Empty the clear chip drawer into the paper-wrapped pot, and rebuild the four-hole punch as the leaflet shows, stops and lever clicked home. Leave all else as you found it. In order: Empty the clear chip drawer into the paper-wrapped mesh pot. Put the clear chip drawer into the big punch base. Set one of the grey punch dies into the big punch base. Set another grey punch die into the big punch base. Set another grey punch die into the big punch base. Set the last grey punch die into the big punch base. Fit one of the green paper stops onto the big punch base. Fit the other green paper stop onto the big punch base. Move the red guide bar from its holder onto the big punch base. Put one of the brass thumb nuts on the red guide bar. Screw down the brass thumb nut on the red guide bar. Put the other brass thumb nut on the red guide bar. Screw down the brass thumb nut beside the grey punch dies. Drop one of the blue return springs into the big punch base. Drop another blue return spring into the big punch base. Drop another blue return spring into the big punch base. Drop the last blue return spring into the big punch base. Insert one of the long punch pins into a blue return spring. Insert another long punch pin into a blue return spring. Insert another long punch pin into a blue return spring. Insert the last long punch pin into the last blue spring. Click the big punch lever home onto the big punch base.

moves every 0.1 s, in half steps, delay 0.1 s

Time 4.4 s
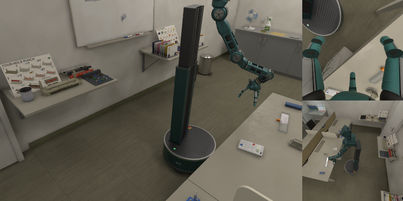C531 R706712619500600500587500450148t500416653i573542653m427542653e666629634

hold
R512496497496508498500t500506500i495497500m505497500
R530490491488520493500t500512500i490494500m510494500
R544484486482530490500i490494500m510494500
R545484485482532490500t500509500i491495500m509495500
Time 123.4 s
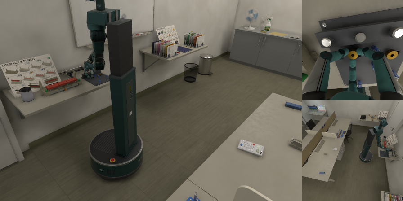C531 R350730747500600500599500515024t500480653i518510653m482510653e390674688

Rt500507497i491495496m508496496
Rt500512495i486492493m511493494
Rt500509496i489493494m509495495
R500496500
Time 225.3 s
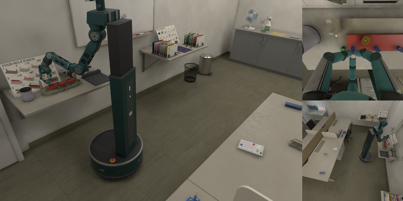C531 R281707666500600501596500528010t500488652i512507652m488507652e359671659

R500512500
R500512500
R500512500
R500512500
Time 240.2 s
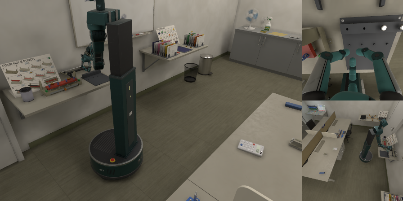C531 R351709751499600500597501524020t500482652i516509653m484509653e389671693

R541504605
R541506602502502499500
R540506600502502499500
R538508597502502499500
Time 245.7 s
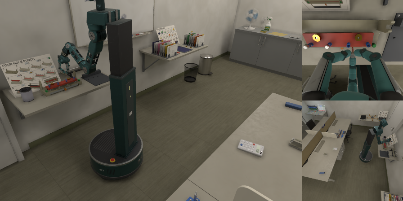C531 R309696696500600501596500528010t500487651i512507652m488507652e372675671

R495520492
hold
hold
R500500500
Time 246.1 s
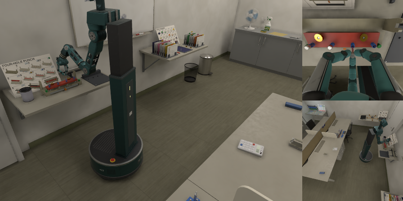C531 R309699695500600500596500528010t500487651i512507652m488507652e373676669

hold
hold
hold
R500502500499500498500
R500506500500500496500
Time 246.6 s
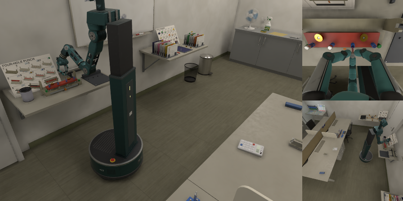C531 R309700695501600500596499528010t500487651i512507652m488507652e373676669

R498510501
R498512501
R500512500
R502512499
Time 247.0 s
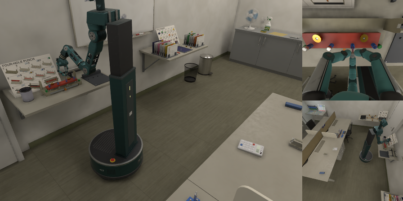C531 R309702695502600500596498528010t500487651i512507652m488507652e373676669

R500512500
R500512500
R500512500
R500512500
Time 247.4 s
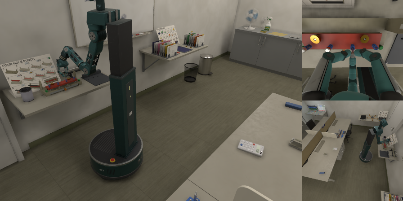C531 R309704695502600500596498528010t500487651i512507652m488507652e374677669

R500512500t500510495i484491490m516491490
R500512500
R500512500
R500512500
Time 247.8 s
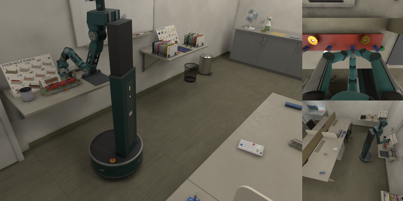C531 R309707695502600500596498528010t500487651i512507652m488507652e375677668

R500512500
R500512500
R500512500
R500512500
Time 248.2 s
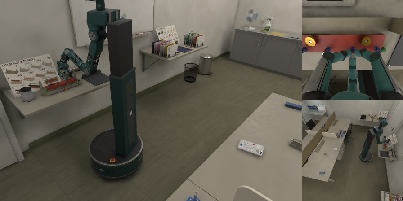C531 R309709695502600500596498528010t500487651i512507652m488507652e376677668

R500512500
R500512500
R502508499
R502504499
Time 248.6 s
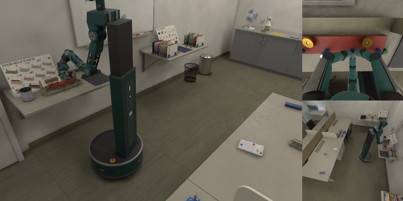C531 R309711695502600500596498528010t500487651i512507652m488507652e376678667

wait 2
Rt500505498i492495496m508495496
Rt500499500i499500500m501500500
Ri501500500m499500500
Rt500498500i501501500m499501500
Rt500498500i502501500m498501500
Rt500498500m498501500
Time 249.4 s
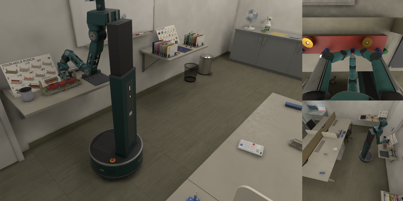C531 R309712695502600500596498528015t500484652i514508653m486508653e377678667

Rt500498500i502501500
Rt500499500m498501500
Rt500499500i502501500m498501500
Rt500499501
R501488502
R502468503
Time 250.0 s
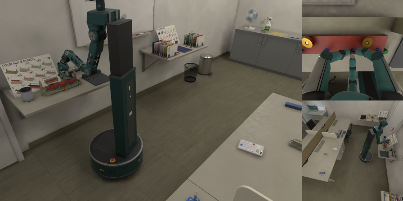C531 R309711695502600500596498528021t500482653i516509653m484509653e376678667

R520460516t500499500
R549468535500502500500
R574484552500504500500
R586498561500506500500
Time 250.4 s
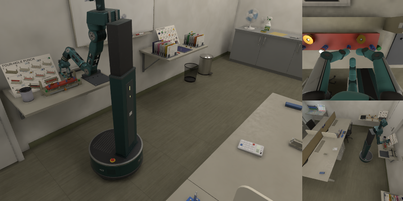C531 R315705700501600500596498527022t500481653i517510653m484509653e379678670

R585508567
R581510574500504500500
R570510583500506500500t500501500i499500500m501500500
R564508592
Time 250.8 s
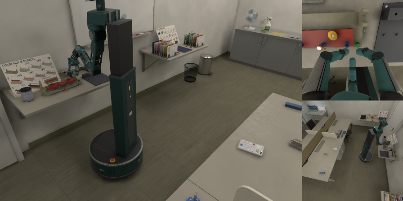C531 R332706714501600500597499524022t500481653i517510653m484510653e386679673

R551508598502506499500
R542508603
R536508605500506500500
R533508607
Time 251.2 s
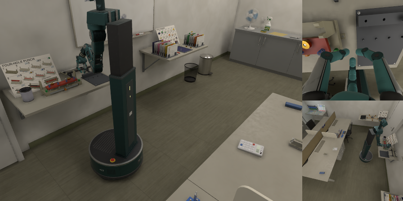C531 R343708737500600500598500520020t500482653i516509653m484509653e387675685

R533508607500506500500
R533508607
R531508604503506501500
R530508599
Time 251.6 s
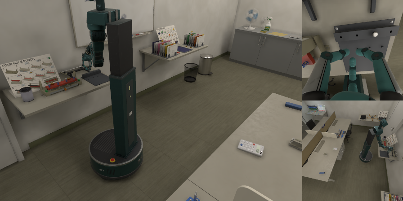C531 R350710759500600499599500516020t500482653i516509653m484509653e387666701

R525514579503504501500
R514524548
R505526518
R500514504
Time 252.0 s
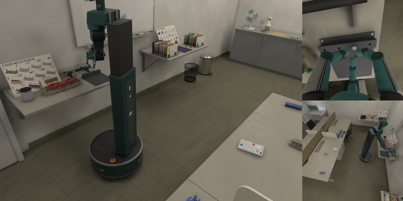C531 R353714770500600500599500515020t500482653i516509653m484509653e388658709

R500506500500500500500
hold
hold
hold
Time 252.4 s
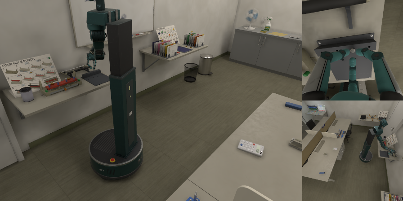C531 R353715771500600500599500515020t500482653i516509653m484509653e388658709

hold
hold
R500512500
R500526500
R502532499
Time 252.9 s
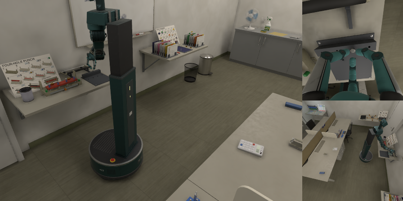C531 R353716771500600500599500515020t500482653i516509653m484509653e388658709

R502528499
R502518499
R500506500
hold
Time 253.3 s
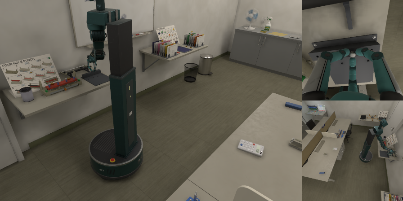C531 R353721770500600500599500515020t500482653i516509653m484509653e388658709

Rt500503500i497498500m503498500
Rt500505500i495497500m505497500
Rt500505500
Rt500505500i495497500m505497500
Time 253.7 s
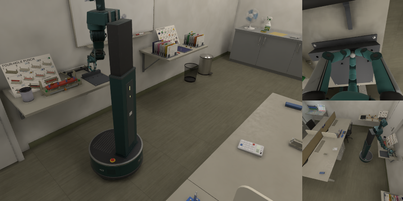C531 R353721771500600500599500515013t500485653i513508653m487508653e388658709

Rt500503498i495497497m504497497
Rt500508495i489494493m511494493
Rt500512493i484491489m516491489
Rt500513493i483490489m516491489
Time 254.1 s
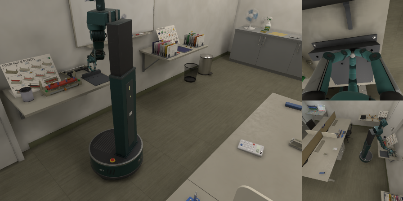C531 R353721770500600500599500515011t500486652i512507652m488507652e388658709

R500496500i484491490m516491490
R500472500m515491491
R500446500t500512494
R498434497
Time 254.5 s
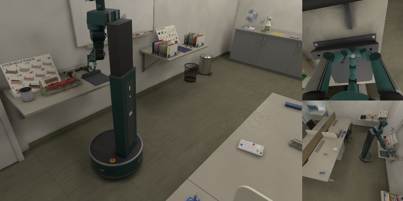C531 R353714771500600500599500515010t500486652i512507652m489507652e388658709

R493436485
R478446457500498500500
R464460428500496500500
R455472410499494498500
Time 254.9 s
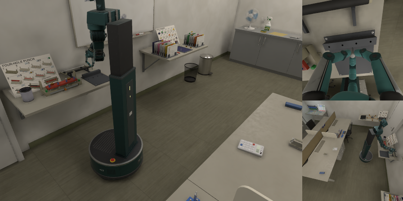C531 R348704760500600501599500517010t500486652i512507652m489507652e386663704

R453480404499494498500
R452484403500492500500
R451484401498492501500
R449484402498494501500
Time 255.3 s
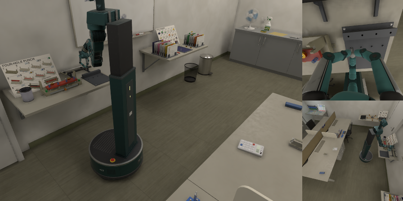C531 R340701743500600501598500521010t500486652i512507652m489507652e383670692

R448484400497494499500
R448484400500494500500
R449482402500494500500
R453486404498494501500
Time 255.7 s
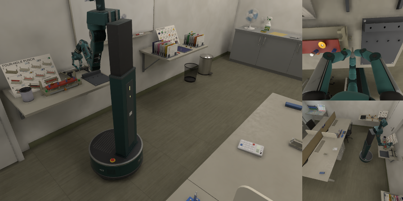C531 R329697723500600501597500525010t500486652i512507652m489507652e380674682

R457490414497494499500
R470504441
R483518470500498500500
R495520489
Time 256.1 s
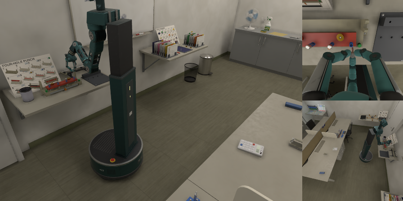C531 R322698709500600501596499528010t500486652i512507652m489507652e378676675

hold
R500502500498500501500
hold
hold
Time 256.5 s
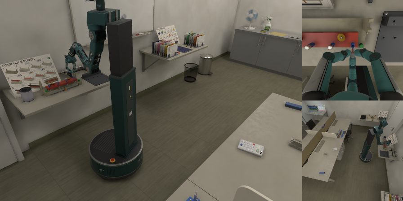C531 R322699709500600500596500528010t500486652i512507652m489507652e379677675

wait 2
R500502500501500502500
R501506502504500502500
R503510501505500504500
R501512502
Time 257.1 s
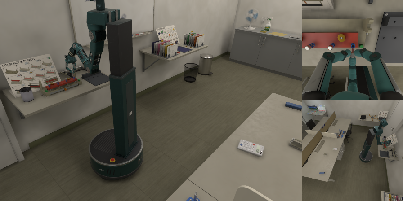C531 R323700709498600502596501528010t500486652i512507652m489507652e380677673

R500512500
R500512500
R500512500
R500512500
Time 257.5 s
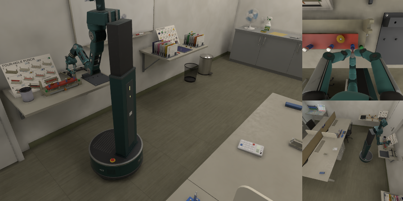C531 R322702709498600502596501528010t500486652i512507652m489507652e381678672

R500512500
R500512500
R500512500
R500512500
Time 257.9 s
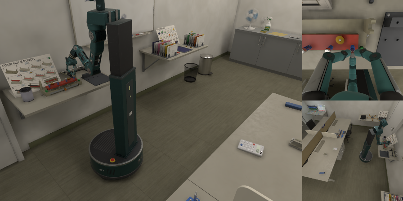C531 R322705709498600502596501528010t500486652i512507652m489507652e382678672

R500512500
R500512500
R500512500
R500512500
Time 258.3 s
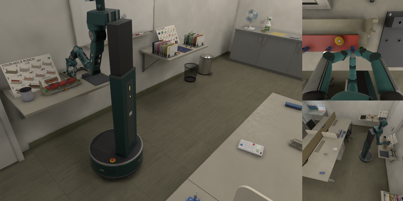C531 R322708709498600502596501528010t500486652i512507652m489507652e383679671

R500512500
R500512500
R500510500
R500510500
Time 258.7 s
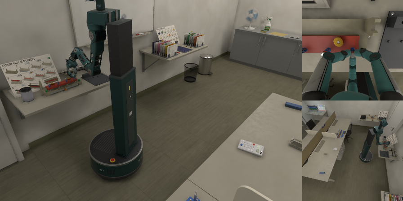C531 R322710709498600502596501528010t500486652i512507652m489507652e383679670

R500508500
hold
R500502500
hold
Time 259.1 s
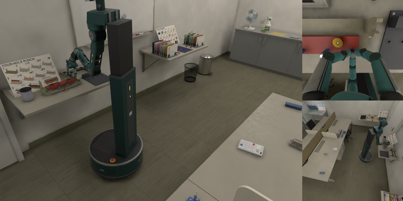C531 R322711709498600502596502528011t500486652i512507652m488507652e384679670

hold
Rt500506497i492495495m508496496
Rt500500501i499500500m501500500
Rt500499500i501500500m499500500
Rt500498500i501501500m499501500
Rt500498499i502501500m498501500
Rt500497500i502501500m498501500
Rt500498500i502501500m498501500
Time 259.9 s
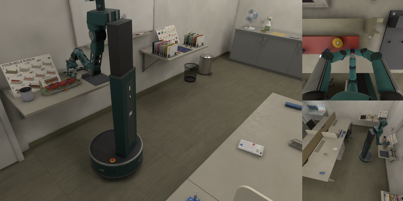C531 R322711710498600502596501528017t500483652i515508652m486508652e384679670

Ri502501500m498501500
Rt500499500m498501500
hold
R500488500t500499500
R500464500
R498446515504500502500t500494500i505503500m495503500
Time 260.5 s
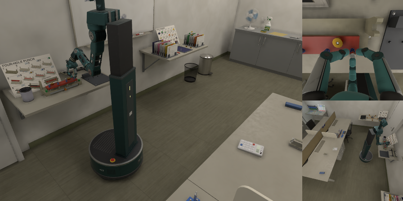C531 R323708709498600502596502528021t500481652i516509653m484509652e383679671

R496442538506500506500t500491500i508505500m492505500
R495454567511500510500
R495470593513500513500t500495500
R495488608515500516500
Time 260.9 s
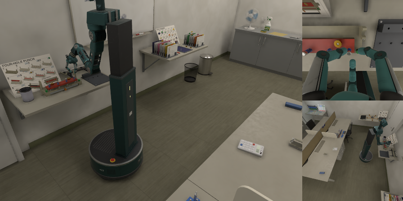C531 R322699719493599508596505528037t500473652i523513652m477513652e380676678

R493502611514500515500
R492512610514500515500
R492514610514500515500
R492516610515500516500
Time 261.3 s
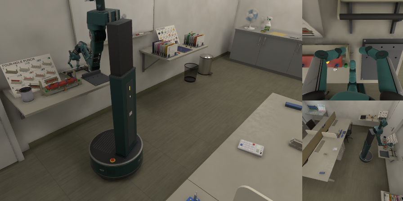C531 R319700745481597518595513529040t500472652i524514653m476514652e380672688

R492518610515500516500
R494528601514500515500
R494538591516500514500
R495544570513500513500
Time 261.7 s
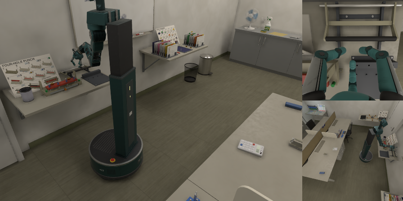C531 R318706766471592527593520531040t500472652i524514653m476514652e380666697

R496542538
R498530515504500502500
R499514503
hold
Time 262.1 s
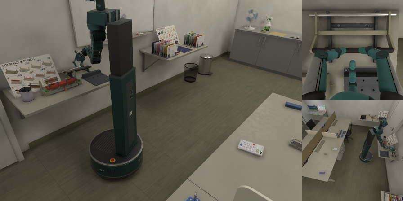C531 R317712772468590530592522532040t500472652i524514653m476514652e380664700

R499502498
hold
hold
hold
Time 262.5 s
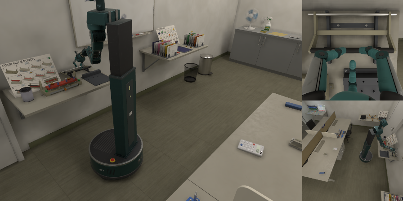C531 R317712772468590530592522532040t500472652i524514653m476514652e380664700

hold
R495518503
R488538508
R484548512
R482546516
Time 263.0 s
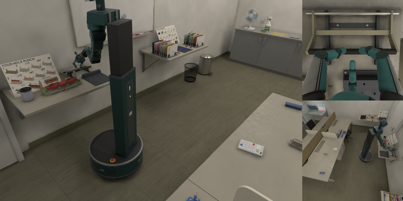C531 R316717773468590530592522532040t500472652i524514653m476514652e378661702

R484546515
R487540513
R493524507
hold
